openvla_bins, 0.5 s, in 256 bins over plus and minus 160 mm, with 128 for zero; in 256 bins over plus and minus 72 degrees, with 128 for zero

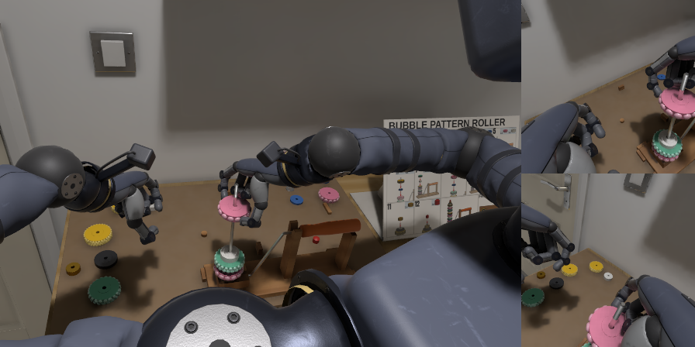R -50 67 682, -44 81 38, -56 -58 60, 35, tips 16 13 112, 15 80 112, 6 45 63, -10 43 56, -22 42 51. L -169 83 644, 35 74 57, 7 59 -81, 26, tips 17 -18 107, 16 -76 108, 6 -43 74, -10 -40 66, -21 -39 60. Base. Camera 670, 11 -81 -58

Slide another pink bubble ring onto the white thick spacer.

120 182 167 126 129 127 53 128 126 129 128 129 129 128 128 128 128 128 128 128 128 128 128 128 128 128 128 128 71 128 128 128 128 128 128 128 128 128 128 128 128 128 128 128 128 128 128
